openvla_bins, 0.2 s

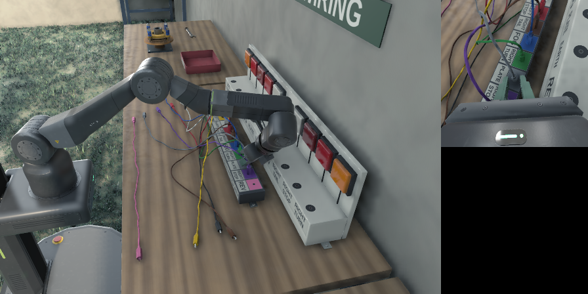R 86 43 1114, -36 39 85, 79 -35 50, 24. Base. Camera 1520, 0 -82 -58

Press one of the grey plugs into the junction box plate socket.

128 127 127 128 128 128 57 128 128 128
